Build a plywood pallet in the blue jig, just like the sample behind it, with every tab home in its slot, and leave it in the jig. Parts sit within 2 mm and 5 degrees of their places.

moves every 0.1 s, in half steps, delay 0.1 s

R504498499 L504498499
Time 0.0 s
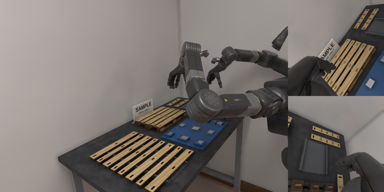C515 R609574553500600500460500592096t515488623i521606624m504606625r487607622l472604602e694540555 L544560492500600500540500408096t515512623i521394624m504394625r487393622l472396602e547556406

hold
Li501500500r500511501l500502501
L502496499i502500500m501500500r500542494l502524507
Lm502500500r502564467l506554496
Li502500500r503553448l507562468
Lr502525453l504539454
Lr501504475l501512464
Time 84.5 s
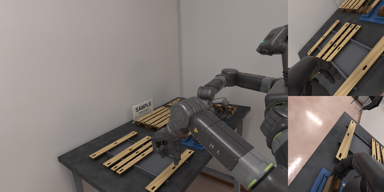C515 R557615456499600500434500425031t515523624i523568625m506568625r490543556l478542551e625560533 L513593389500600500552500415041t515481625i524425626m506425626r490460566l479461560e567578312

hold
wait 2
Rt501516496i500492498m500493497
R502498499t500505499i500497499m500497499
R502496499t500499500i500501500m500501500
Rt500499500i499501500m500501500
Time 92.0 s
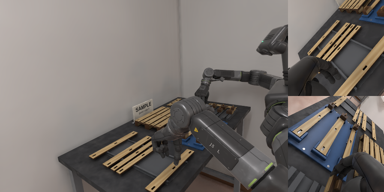C515 R587608545500600500434500425031t515524624i524569625m506570625r490542556l478541551e675568552 L513593389500600500552500415041t515481625i524425626m506425626r490460566l479461560e567578312

R418498427e428498495
R417496423e427494491
R420500427e424494488
R418498427e421494482
R417498425e417494477
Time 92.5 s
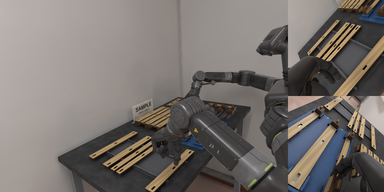C515 R566608527501600500434500425031t515524624i524569625m506570625r490542556l478541551e655567549 L513593389500600500552500415041t515481625i524425626m506425626r490460566l479461560e567578313

R417498425e417494471
R425502431e423498469
R439506442e438500471
R458514462
R475516478
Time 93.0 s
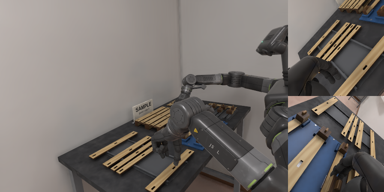C515 R548610511501600500434500425031t515524624i524569625m506570625r490542556l478541551e638566542 L513593389500600500552500415041t515481625i524425626m506425626r490460566l479461560e567578312

R491514490
R499508496
R502500499
hold
hold
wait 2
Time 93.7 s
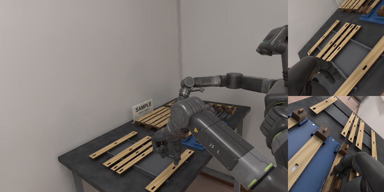C515 R546612510500600500434500425031t515524624i524569625m506569625r490542556l478541551e636568541 L513593389500600500552500415041t515481625i524425626m506425626r490460566l479461560e567578312

R504496501
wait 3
R502502499501500502500
R502506499499500504500
R502510501
R502508501
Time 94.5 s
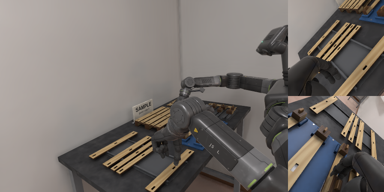C515 R547613510499600500434499425031t515524624i524569625m506569625r490542556l478541551e637569542 L513593389500600500552500415041t515481625i524425626m506425626r490460566l479461560e567578312

R502508501
R502508499
R502508499
R502506499
hold
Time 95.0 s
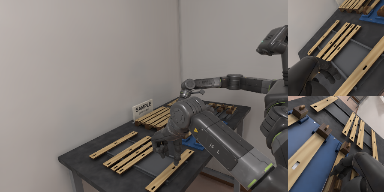C515 R546615510498600500434499425031t515524624i524569625m506569625r490542556l478541551e637570542 L513593389500600500552500415041t515481625i524425626m506425626r490460566l479461560e567578312

hold
hold
Rt501510498i499495499m500495499
Rt501500500i500499500m500499500
R502496501t500499500i500501500m500501500
Rt500498500i500502500m500502500
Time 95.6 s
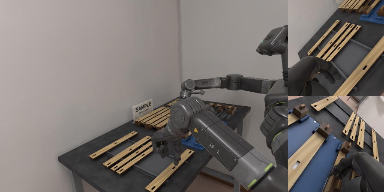C515 R546616510498600500434499425033t515522624i524570625m506570626r490542556l478541551e637570542 L513593389500600500552500415041t515481625i524425626m506425626r490460566l479461560e567578312

R504494499t500499500i500502500m500503500
R504492499t500498500i500503500m500503500
R502480499t500497500i500504500m500504500r500500503l500499503
R502466501t500497500r500499504
R507444502r500497505l500499506
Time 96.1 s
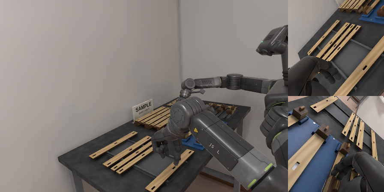C515 R547612510498600500434499425041t515519624i524575625m506575626r490542559l478540553e637569542 L513593389500600500552500415041t515481625i524425626m506425626r490460566l479461560e567578313

R516430506r500499505e507460502
R546436516r500499504
R581456530r500501503l501500502
R608482539r500500502
R613498542r500500502l500500502e605502534
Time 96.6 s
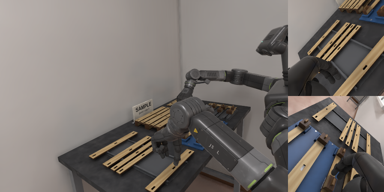C515 R557601514498600500434499425043t515518624i524576625m506576626r490540564l479540558e645563545 L513593389500600500552500415041t515481625i524425626m506425626r490460566l479461560e567578312

R615508543499500498500l500500501
R615508541
R613508542
R613510542e609510503
R615510541e613510496
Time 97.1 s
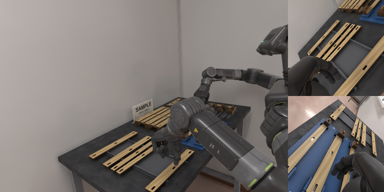C515 R588603525498600500434499425043t515518624i524576625m506576626r490540566l479539559e678566552 L513593389500600500552500415041t515481625i524425626m506425626r490460566l479461560e567578312

R617510543e613508488
R614510544499500498500
R614508544
R613510542
R611510540
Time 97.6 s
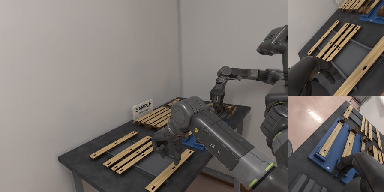C515 R616605536498600500434499425043t515518624i524576625m506576626r490540566l479539559e706568546 L513593389500600500552500415041t515481625i524425626m506425626r490460566l479461560e567578312

R592518535
R569524527499498496500
R542528516
R519524509
R505516503
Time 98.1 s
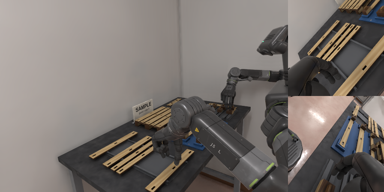C515 R632610541500600499434499425043t515518624i524576625m506576626r490540566l479539559e718570541 L513593389500600500552500415041t515481625i524425626m506425626r490460566l479461560e567578312

hold
R500500500
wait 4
R498500501
hold
R498500501
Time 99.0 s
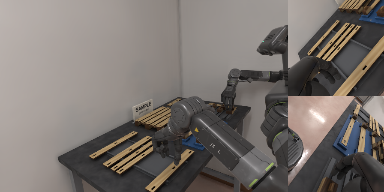C515 R632612541500600500434500425043t515518624i524576625m506576626r490540566l479539559e718570540 L513593389500600500552500415041t515481625i524425626m506425626r490460566l479461560e567578312

hold
hold
R500510500501502502500
R498520501
R501526502
R500524500502500499500
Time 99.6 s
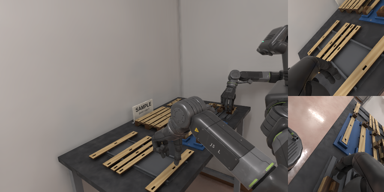C515 R632615542499600500434499425043t515518624i524576625m506576626r490540566l479539559e718571540 L513593389500600500552500415041t515481625i524425626m506425626r490460566l479461560e567578312

R500518500
R500512500
R501506502
hold
hold
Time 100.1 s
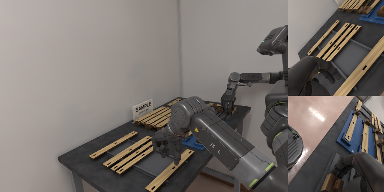C515 R632618542500600501434500425043t515518624i524576625m506576626r490540566l479539559e718571540 L513593389500600500552500415041t515481625i524425626m506425626r490460566l479461560e567578312

hold
Rt500505500i500495500m500494500
hold
Rt500505500i500495500m500494500
Rt500504500i500495500m500494500
Rt500499500i500495500m500499500
Rt500504500i500498500m500498499
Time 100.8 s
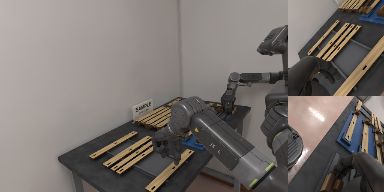C515 R632618542500600501434500425033t515521625i524570626m506569626r490540566l479539559e718571540 L513593389500600500552500415041t515481625i524425626m506425626r490460566l479461560e567578312

Rt501513497i499496498m500495497r500500498l500500498
R500500500t502521495i499494498m500491497r500500497
Rt502521494i499491498m500491497l501500497
Rt501520495i499490498m500489497r500500497
Rr500500497l501501498
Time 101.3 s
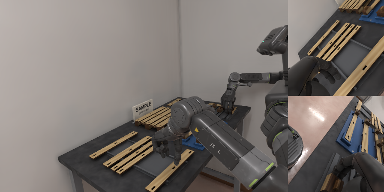C515 R632618542500600501433500425031t515524624i524570625m506569625r490540563l478540557e718571540 L513593389500600500552500415041t515481625i524425626m506425626r490460566l479461560e567578312

Ri498489497l501501498
Rr500500497l500500498
R500496500l500500498
R500484500
R498468499i499490498r500501498l500501498
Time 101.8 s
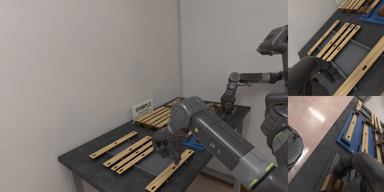C515 R632617542500600501433500425031t515523624i523569625m507569626r490540559l479540553e718571540 L513593389500600500552500415041t515481625i524425626m506425626r490460566l479461560e567578312

R485452490
R467448478
R439462461r499501499l500501499e453488525
R419482446
R406494437
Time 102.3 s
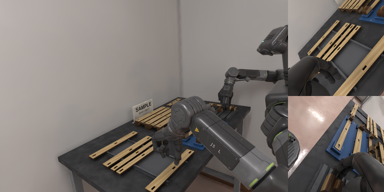C515 R623608536500600501434500425031t515523624i524569625m507569626r490541557l478541552e713570543 L513593389500600500552500415041t515481625i524425626m506425626r490460566l479461560e567578312

R403500435498500501500r500501499l500500499
R403500435e408492527
R403500435
R406498437
R405500435
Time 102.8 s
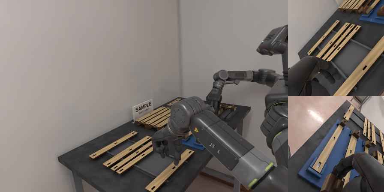C515 R596608518500600500434500425031t515523624i524569625m507569626r490542556l478542551e685567551 L513593389500600500552500415041t515481625i524425626m506425626r490460566l479461560e567578312

R406498437e393490502
R405500435e393488496
R406498437e389488487
R410500437e391492480
R423504446e411496479
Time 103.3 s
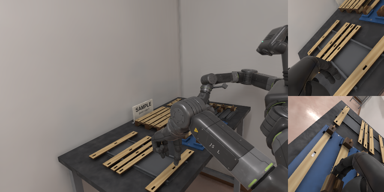C515 R572608502500600500434500425031t515523624i524569625m507569626r490542556l478542551e658565550 L513593389500600500552500415041t515481625i524425626m506425626r490460566l479461560e567578312

R441510458e430500480
R462516475
R482518486
hold
R500502500
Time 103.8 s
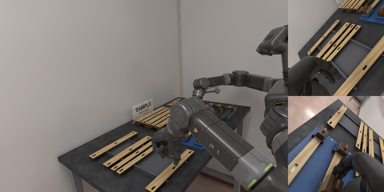C515 R563612495500600500434500425031t515523624i524569625m507569626r490542556l478542551e648566547 L513593389500600500552500415041t515481625i524425626m506425626r490460566l479461560e567578313

hold
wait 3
R504498501
R506498500
hold
hold
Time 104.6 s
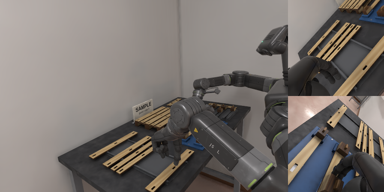C515 R563612495500600500434500425031t515523624i524569625m507569626r490542556l478542551e648566547 L513593389500600500552500415041t515481625i524425626m506425626r490460566l479461560e567578312

hold
R502500499501498502500
R502504499501496504500
R502508499
R502508501
R502508501
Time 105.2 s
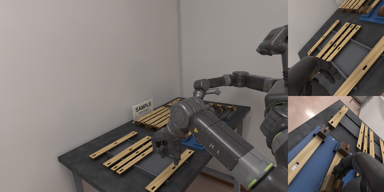C515 R563614495498600500435499424031t515523624i524569625m507569626r490542556l478542551e648567547 L513593389500600500552500415041t515481625i524425626m506425626r490460566l479461560e567578312

R502508501
R502508499
R502506499
R502506499
hold
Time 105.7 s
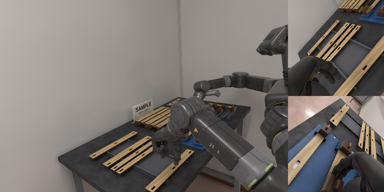C515 R563616495498600500435499424030t515523624i524569625m507569626r490542556l478542551e648569547 L513593389500600500552500415041t515481625i524425626m506425626r490460566l479461560e567578312

hold
Rt501510498i500495499m499495498
Rt501500500i500499500m500499500
Rt500499500i500501500m500501500
Rt500499500i500502500m500502500
R504498501t500499500i500503500m500503500
Rt500498500i500503500m500503500
Rt500495500i500505500m500505500r500500503l500499503
Rt500495500r500499504
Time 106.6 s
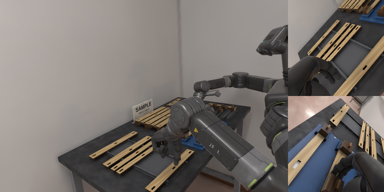C515 R563616495498600501435499424039t515519624i524573626m506573626r490542557l478541551e648569547 L513593389500600500552500415041t515481625i524425626m506425626r490460566l479461560e567578312

Rt500497500r500497505l501498506
Rt500500499r500499505l500499504
Rt500501500r500499504l500500503
R502496499r500501503l500500502
Rr500500502
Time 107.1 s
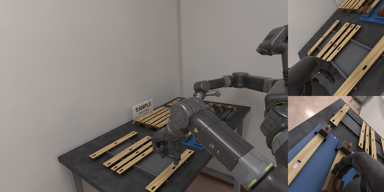C515 R563616495498600500435499424044t515517624i524576626m506576626r490540564l478540557e648569547 L513593389500600500552500415041t515481625i524425626m506425626r490460566l479461560e567578312

R502494499r500500502
R502488501l501500501
R502474501
R503454503
R505434505l500499501e504464499
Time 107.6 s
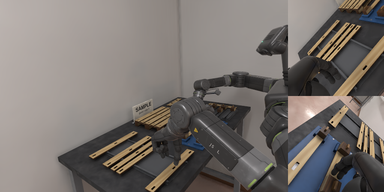C515 R563611496498600501435499424044t515517624i524576626m506576626r490540566l479540559e648567547 L513593389500600500552500415041t515481625i524425626m506425626r490460566l479461560e567578312

R524432520
R551448548
R576472573
R586492586e597508521
R588506586499500498500e600512516
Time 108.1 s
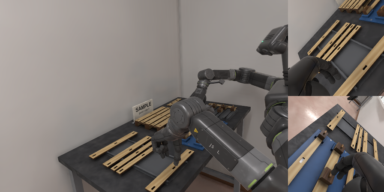C515 R575601508498600500435499424044t515518624i524576626m506576626r490540566l478539560e663563551 L513593389500600500552500415041t515481625i524425626m506425626r490460566l479461560e567578312

R588510586e600514510
R587512584e594516503
R588510586499500498500e593514497
R588510586e587514493
R586510586499502498500e578508489
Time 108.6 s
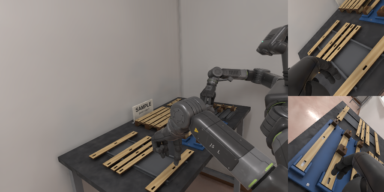C515 R597604529498600500435499424044t515518624i524576626m506576626r490540566l478539560e687567551 L513593389500600500552500415041t515481625i524425626m506425626r490460566l479461560e567578312

R586510586
R586512586
R579516576499500498500
R565522563
R543526542
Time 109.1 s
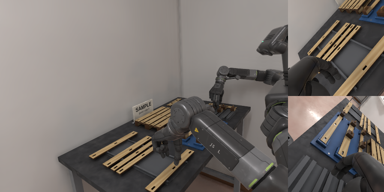C515 R617608549499600500434499425044t515518624i524576626m506576626r490540566l478539560e703570547 L513593389500600500552500415041t515481625i524425626m506425626r490460566l479461560e567578312

R523528523501500498500
R509522510
hold
hold
hold
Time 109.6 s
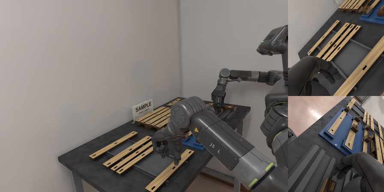C515 R620612552500600500434500425044t515518624i524576626m506576626r490540566l478539560e705571547 L513593389500600500552500415041t515481625i524425626m506425626r490460566l479461560e567578312

hold
R500500500
R498500499
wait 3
R500508500
R500518500
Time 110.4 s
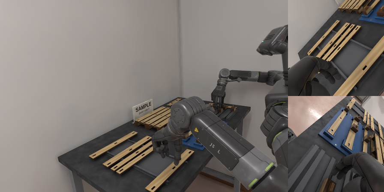C515 R620612552500600500434500425044t515518624i524576626m506576626r490540566l478539560e705571547 L513593389500600500552500415041t515481625i524425626m506425626r490460566l479461560e567578312

R500526500
R501524502
R501518502
R500512500
R500506500
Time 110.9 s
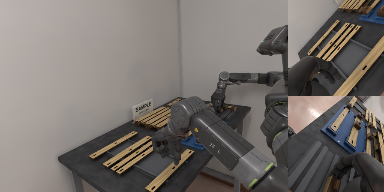C515 R619618552500600500434500425044t515518624i524576626m506576626r490540566l478539560e705572547 L513593389500600500552500415041t515481625i524425626m506425626r490460566l479461560e567578312

hold
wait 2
Rt500505500i500494500m500494500
hold
Rt500505500i500494500m500494500
Rt500504500i500494500m500494500
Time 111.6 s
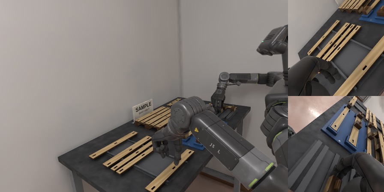C515 R619618552500600500434500425035t515521624i524571626m506571626r490540566l478539560e705572547 L513593389500600500552500415041t515481625i524425626m506425626r490460566l479461560e567578312

Rt500499500i500494500m500497500
Rt500507499i499496499m500496499
Rt501516496i499494498m500494497r500500497l501501498
Rt502524494i499493497m500492496
Rt502522494i499492497r500500497l501501497
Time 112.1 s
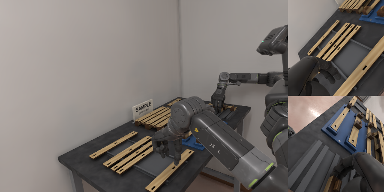C515 R619618552500600500434500425031t515522624i524569625m507569626r490540564l479539559e705572547 L513593389500600500552500415041t515481625i524425626m506425626r490460566l479461560e567578312

Ri499489498m499489497r500500497l501500497
Rt502520495r500500497
Ri498489498r500500497l500500498
Rr500500497l500500498
R500496500
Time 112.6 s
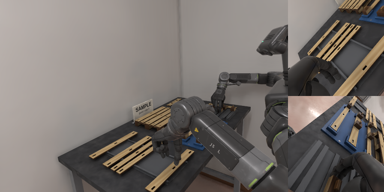C515 R619618552500600500434500425030t515523624i523569626m506569626r490540560l479540554e705572547 L513593389500600500552500415041t515481625i524425626m506425626r490460566l479461560e567578312

R500484500i499489497m500490496r500501497l500501498
R499468498
R491452484e496482501
R482448465r499501499l500501498
R466462437
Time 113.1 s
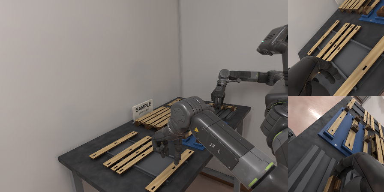C515 R618610549500600500434500425030t515523624i524568626m507568626r490541557l478541552e704570547 L513593389500600500552500415041t515481625i524425626m506425626r490460566l479461560e568577312

R454484415
R446496401r500502499
R443498399e460494513
R446500401498500501500e452494513
R446498401e441492512
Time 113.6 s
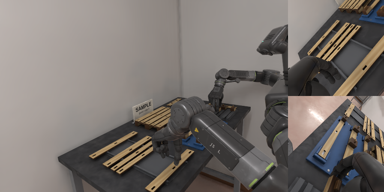C515 R605608526500600500434500425030t515523624i524568626m507568626r490543556l478542551e694569550 L513593389500600500552500415041t515481625i524425626m506425626r490460566l479461560e567578313

R444498401e432492510
R445500399e424490508
R445500399e421490507
R445498399
R446498403
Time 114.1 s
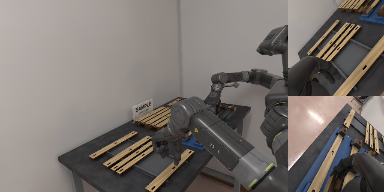C515 R590608501500600500434500425030t515523624i524568626m507568626r490543556l478542551e675566552 L513593389500600500552500415041t515481625i524425626m506425626r490460566l479461560e567578312

R449500404
R456506417e418486487
R466510435
R479516460
R490518480
